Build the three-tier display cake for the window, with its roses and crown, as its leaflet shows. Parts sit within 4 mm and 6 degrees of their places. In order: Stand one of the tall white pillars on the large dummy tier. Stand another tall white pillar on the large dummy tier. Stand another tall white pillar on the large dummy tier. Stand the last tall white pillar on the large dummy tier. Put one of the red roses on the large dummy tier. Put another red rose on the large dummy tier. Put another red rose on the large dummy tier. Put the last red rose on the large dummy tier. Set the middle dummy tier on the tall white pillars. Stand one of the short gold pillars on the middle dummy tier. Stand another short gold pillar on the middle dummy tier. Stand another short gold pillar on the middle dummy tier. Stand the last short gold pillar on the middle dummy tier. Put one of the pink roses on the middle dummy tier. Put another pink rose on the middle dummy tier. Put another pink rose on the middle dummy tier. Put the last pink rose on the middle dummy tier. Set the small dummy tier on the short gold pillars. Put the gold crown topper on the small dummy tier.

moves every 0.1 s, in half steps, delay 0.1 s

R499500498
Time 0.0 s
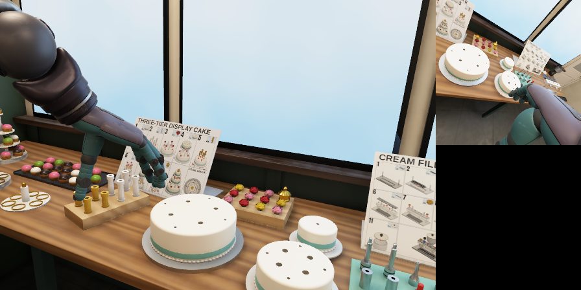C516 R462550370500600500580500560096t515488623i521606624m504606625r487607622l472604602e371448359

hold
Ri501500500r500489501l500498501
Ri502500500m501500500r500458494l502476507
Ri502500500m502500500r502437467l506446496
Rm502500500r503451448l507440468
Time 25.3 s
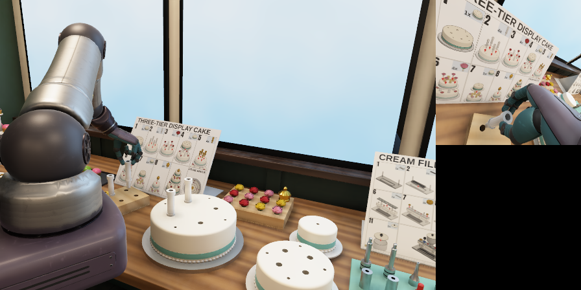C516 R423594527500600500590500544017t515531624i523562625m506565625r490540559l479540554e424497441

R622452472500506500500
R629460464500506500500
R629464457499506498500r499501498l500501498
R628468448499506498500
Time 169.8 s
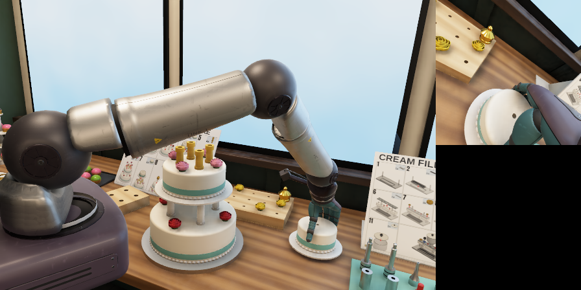C516 R576621459494599491554511583096t515480619i521617617m504609624r487605622l472602604e520512387

Rt500504501i500490506m500503499r500503500
R499496498t499510504i500490506r500501500l500503499
R499494498t500506502i500494502m500499500r500499500
Ri500493502
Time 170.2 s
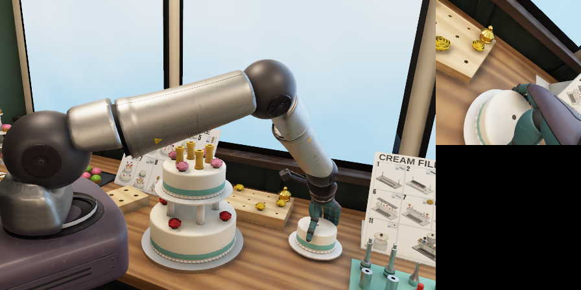C516 R576621459494599491554511583096t515482619i521612621m504610623r487607622l471605602e520512387

Rt501504501i499492503m500497501r500499500l500499500
Rt500505502m500498501
R499496498t500506502i499494503m500497501r500499500
Rt499508502i500491503m500496501r500498500l500502499
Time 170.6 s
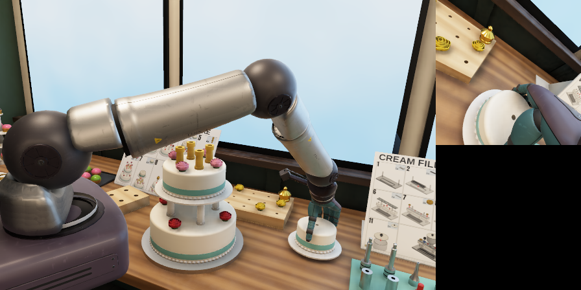C516 R576621459494599491554511583096t516484620i521610622m504607624r487605622l472600604e520512387

Rt499509502i500488504
Ri499487504m500496501
Rt499510503i499488504m500495501
R497496500
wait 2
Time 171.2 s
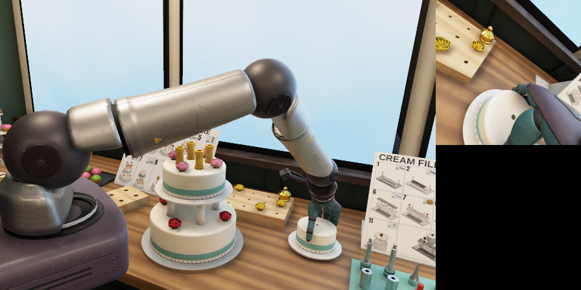C516 R576620459494599491554511583096t516484621i521610621m504607624r487603622l472603603e520512387

R497472500e499488491
R497444500
R494408499
R487384499
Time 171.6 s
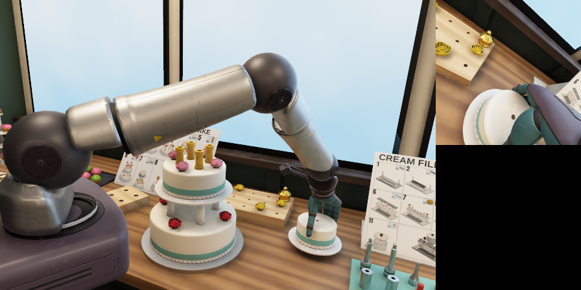C516 R576615459494599491554511583096t516484621i521611621m504607624r487603622l472603603e520509386

R473372500
R458370500500498500500
R446374500
R436378499
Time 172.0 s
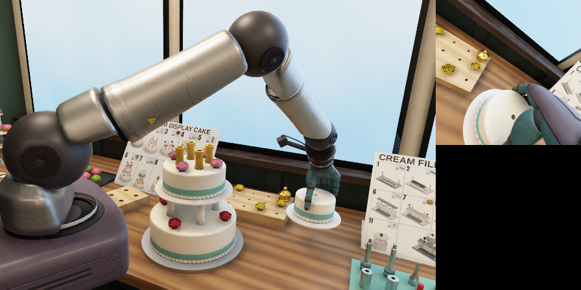C516 R571594459495599491554510584096t516484621i521611621m504607624r487603622l472603603e514494383

R427384501500498500500
R418390502
R411396502501496502500t498510502m500494501
R405400501
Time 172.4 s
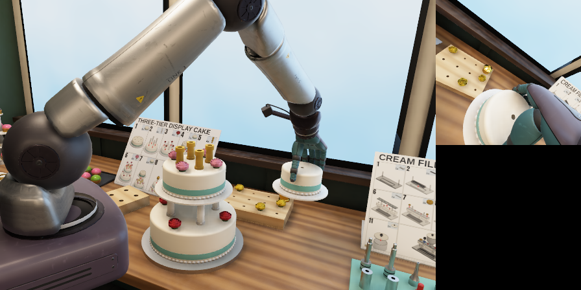C516 R559575460495600491553510584096t516484621i521611621m504607624r487603622l472603603e504478379

R401404499498496501500
R397408500498496501500
R392414501498496501500
R391420502500496500500
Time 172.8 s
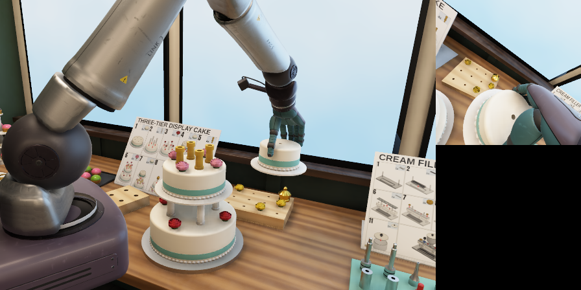C516 R540557461495599491551510586096t515485621i521611621m504607624r487604622l472603603e486462375

R386426502500496500500
R384430502501496502500t498508501i499487504m500493501e415456474
R378436501501496502500e415460474
R378440501500496500500
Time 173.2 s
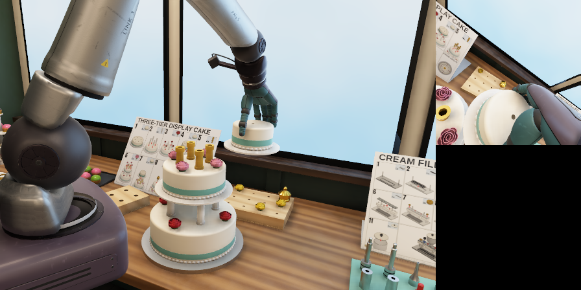C516 R522546461495600491549510587096t515485621i521610621m504607624r487603622l472603603e474455372

R375450501498496501500
R372460500498494501500
R374482502
R380504500500496500500
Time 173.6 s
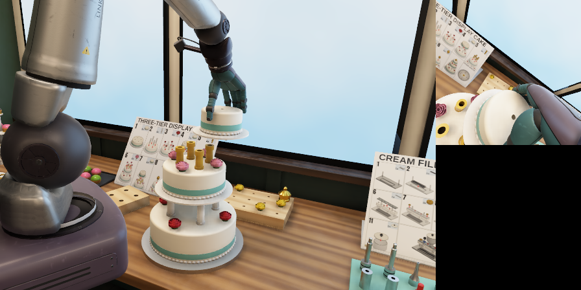C516 R498538462495599491546510588096t515485620i521610622m504607625r487603622l472603603e455449368

R411528499
R444540498501498502500
R474532499
hold
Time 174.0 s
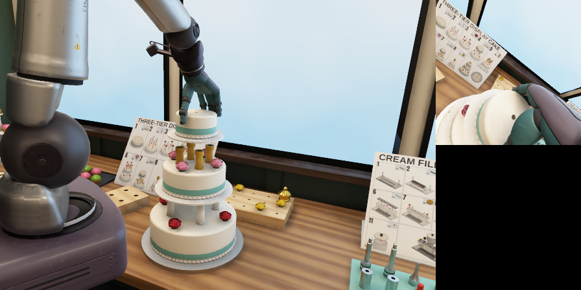C516 R486543463496599491545510589096t515485620i521610622m504607625r487603622l472603603e451448368

hold
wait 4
R502498496
hold
Rt500507502i499487504m500493502
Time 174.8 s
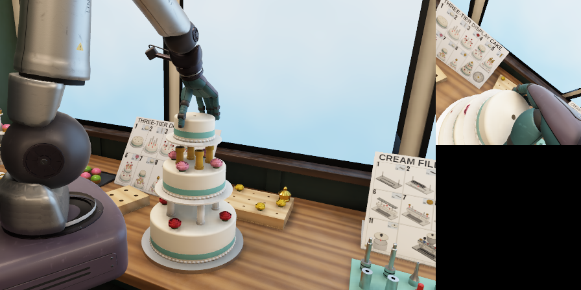C516 R486544463495599491545510589096t515485620i521610622m504607625r487603622l472603603e452448368

R501498494
hold
hold
hold
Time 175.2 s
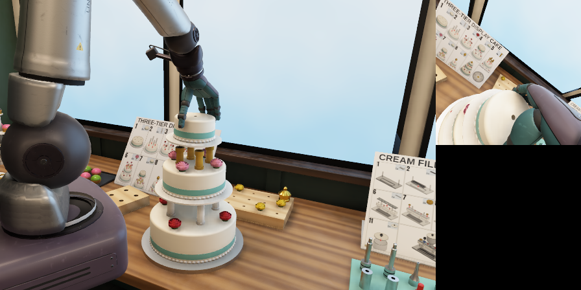C516 R486544462495599491545510589096t516484621i521609622m504606625r487603622l472603603e452448368

R500500497500496500500
R502504496500492500500
R505508497500490500500
R504512495
R500512497500496500500t497509502
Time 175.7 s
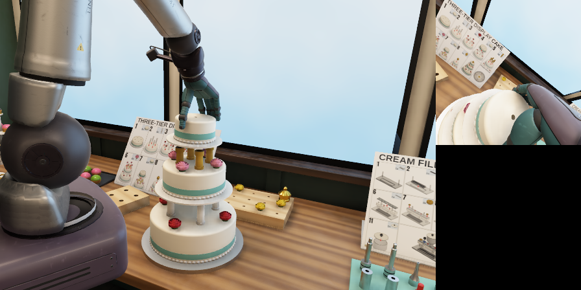C516 R487545462495599491542510590096t516484621i521609622m504606625r487603622l472603603e453448368

R499512496
R499512498
R500514497
R500512497
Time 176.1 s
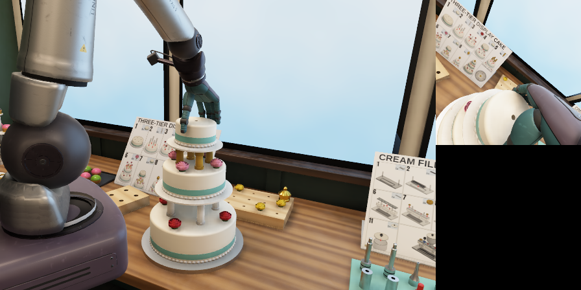C516 R487547462495599491541511591096t515484621i521609622m504606625r487603622l472603603e455448369

R499506496
hold
hold
hold
